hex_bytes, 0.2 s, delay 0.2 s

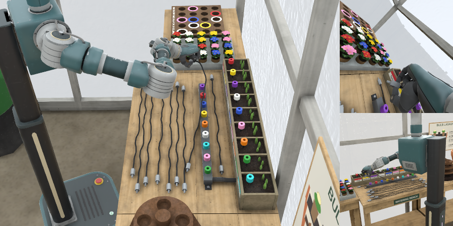R 75 1056 1495, 40 91 8, 68 -36 64, 3, tips 19 34 106, 18 59 107, 7 45 63, -10 43 56, -22 42 51. Base. Camera 1192, -2 67 74, 100 3 0

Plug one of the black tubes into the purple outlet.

7B579F83C73F64663AFFF800800800800800800800800800800800800800800800800800800
